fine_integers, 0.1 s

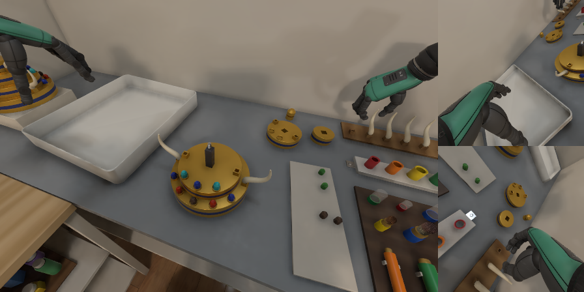R 609 -480 105, 17 -41 -90, 36 87 -33, 24, tips 15 28 124, 24 66 125, 7 67 125, -10 40 66, -21 39 60. L 563 303 223, 0 0 -100, -79 61 0, 96, tips 15 12 123, 21 -106 124, 4 -106 125, -13 -107 122, -28 -104 102. Base. Head -3 31. Camera 200 -5 406, 70 -4 -72, -5 -100 1
60865,-48012,10476,4724,28063,-5606,2390,1505,2765,12406,2361,6634,12524,651,6676,12475,-959,4048,6601,-2104,3894,5999,56289,30306,22340,13869,-28162,26,9600,1509,1201,12308,2108,-10567,12423,399,-10622,12529,-1253,-10688,12155,-2814,-10439,10221,0,0,0,-521,5404

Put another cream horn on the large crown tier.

62218,-51949,7887,6118,27538,-6120,2411,1516,2745,12409,2359,6640,12523,649,6682,12472,-961,4048,6602,-2095,3886,5954,56267,30312,22319,13867,-28164,23,9600,1509,1201,12308,2108,-10567,12423,399,-10622,12529,-1253,-10688,12155,-2814,-10439,10221,-4,-1,-1,-523,5401
